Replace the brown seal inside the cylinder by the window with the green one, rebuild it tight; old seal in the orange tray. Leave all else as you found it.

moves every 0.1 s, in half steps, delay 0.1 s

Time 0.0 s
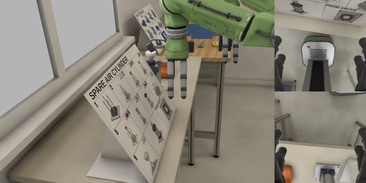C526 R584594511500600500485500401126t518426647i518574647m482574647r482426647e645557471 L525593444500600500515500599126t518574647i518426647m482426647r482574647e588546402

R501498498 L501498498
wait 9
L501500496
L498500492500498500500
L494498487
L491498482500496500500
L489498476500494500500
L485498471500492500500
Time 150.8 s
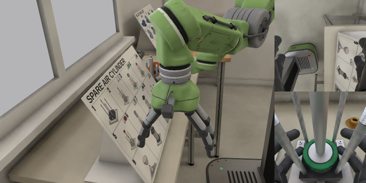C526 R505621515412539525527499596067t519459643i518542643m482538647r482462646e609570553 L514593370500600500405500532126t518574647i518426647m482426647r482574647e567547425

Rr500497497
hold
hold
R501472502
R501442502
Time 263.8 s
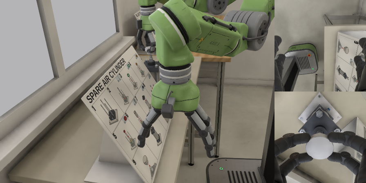C526 R507588514500600500549500413024t518479629i518519629m482519629r482480629e575548543 L514593370500600500405500532126t518574647i518426647m482426647r482574647e567549425

R503504503
hold
R502502501
R502504501
R502504501
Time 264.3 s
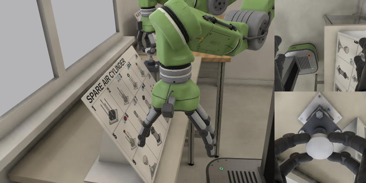C526 R507589514500600500549500413024t518479629i518519629m482519629r482480629e576548543 L515593370500600500405500532126t518574647i518426647m482426647r482574647e567549425

R502504501
R502508501
R502510501
R502512501
R502514501
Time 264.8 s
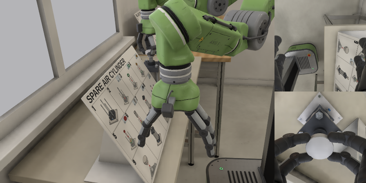C526 R507591514500600500549500413024t518479629i518519629m482518629r482480629e576550543 L515593370500600500405500532126t518574647i518426647m482426647r482574647e567549425

R502514501
R503520503i500486493m500487493r500516492
Rt500508497i500485493m500486493r500517491
Rt500509497m500485493r500518491
R502508501i500483493m500484492
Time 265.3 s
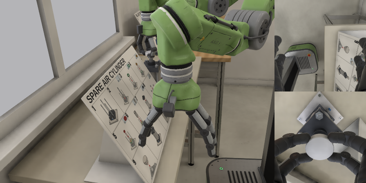C526 R507593514499600500549500413024t518479628i518519628m482518628r482481628e576551543 L515593371500600500405500532126t518574647i518426647m482426647r482574647e567549425

R503502503t500510497r500519491
R503496503
R504492501
R504492501
hold
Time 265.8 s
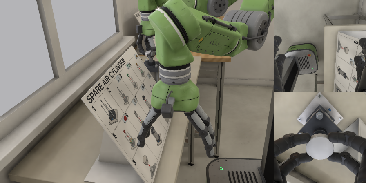C526 R507592514500600500549500413024t518479629i518519629m482519628r482481628e576550543 L514593370500600500405500532126t518574647i518426647m482426647r482574647e566549425

Rt501508497i500484492m500485492r500517491
hold
Rt500507497i500485493m500486493r500516492
R502498501i500486493m500487493r500515492
R502500501t500505498i500489495m500490495r500512495
R502500501t500502499i500496498m500496498r500504498
Rt501500500i500500501m500499500r500501500
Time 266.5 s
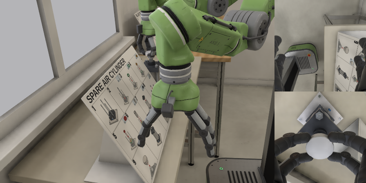C526 R507592514500600500549500413024t519479629i518519629m482519629r482480629e576550543 L515593370500600500405500532126t518574647i518426647m482426647r482574647e567549425

Rt500499500i500501500m500501500r500499500
Rt500498500i500501500m500501500r500499500
Rt500498500i500502500m500502500r500499500
Rt500495500i500506500m500506500r500495500
Rt500492502i500509501m500510501r500491501
Rt500494501m500508501
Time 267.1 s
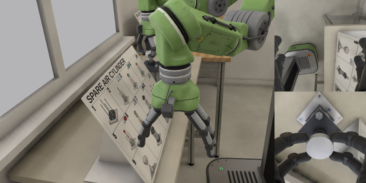C526 R507592514500600500549500413035t519474630i518525630m482524629r482476630e576550543 L515593370500600500405500532126t518574647i518426647m482426647r482574647e567549425

Rt500498501m500504501r500496501
Ri500501500
hold
hold
R502476501
R501452504
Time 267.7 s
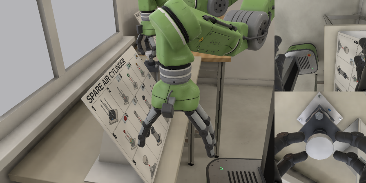C526 R507592514500600500549500413044t519470631i518530630m482530630r482470631e576550543 L515593370500600500405500532126t518574647i518426647m482426647r482574647e567549425

R500428508
R501422518t500498500i500502501m500502501r500498501
R498440544t500494505i500508508m500508508r500492508
R494470574t500490512i500513515m500513515r500487515
R492496596t500490514i500510513m500510513r500490513
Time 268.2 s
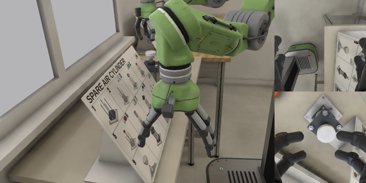C526 R506577520500600500549500413054t519466634i518536636m482535636r482464636e575541544 L515593370500600500405500532126t518574647i518426647m482426647r482574647e567549425

R489506605i500506507m500506507r500494507
R489510607i500501503
R490510603m500500501r500500501
R491506586
R496506566t500498500
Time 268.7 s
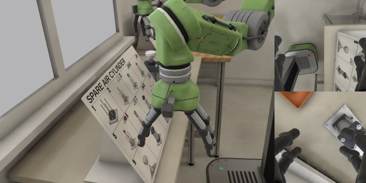C526 R503578546500600499549499413070t519458647i518544647m482544646r482456646e576541554 L515593371500600500405500532126t518574647i518426647m482426647r482574647e567549425

R498502538
hold
hold
hold
hold
